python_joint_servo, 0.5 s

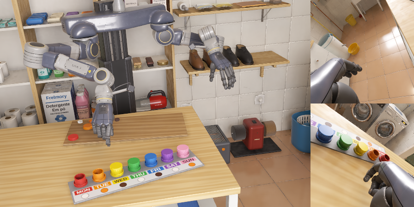R joints 53 99 -105 96 59 -65 84, 558 -300 50, 1 0 -100, 87 -50 1, 41, tips 15 8 116, 15 85 117, 6 43 74, -10 40 66, -22 39 59. L joints 71 74 -71 116 60 -85 37, 463 279 113, 0 0 -100, -100 1 0, 96, tips 15 12 123, 21 -106 124, 4 -106 125, -13 -107 122, -28 -104 102. Torso joints 546. Base. Camera 1666 -649 691, -82 41 -40, 47 88 -7
right.servo_j([0.934, 1.734, -1.828, 1.677, 1.033, -1.141, 1.466])
right.gripper.move(0.041)
right.move_thumb(0.015, 0.008, 0.116)
right.move_index(0.015, 0.085, 0.117)
right.move_middle(0.006, 0.043, 0.074)
right.move_ring(-0.010, 0.040, 0.066)
right.move_little(-0.022, 0.039, 0.059)
left.servo_j([1.246, 1.294, -1.237, 2.032, 1.051, -1.477, 0.640])
left.gripper.move(0.096)
left.move_thumb(0.015, 0.012, 0.123)
left.move_index(0.021, -0.106, 0.124)
left.move_middle(0.004, -0.106, 0.125)
left.move_ring(-0.013, -0.107, 0.122)
left.move_little(-0.028, -0.104, 0.102)
torso.move(0.546)
base.move(0.000, 0.000, 0.000)

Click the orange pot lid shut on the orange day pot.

right.servo_j([1.133, 1.744, -1.797, 2.102, 0.971, -1.452, 1.889])
right.move_ring(-0.010, 0.040, 0.067)
left.servo_j([1.245, 1.294, -1.237, 2.030, 1.051, -1.477, 0.640])
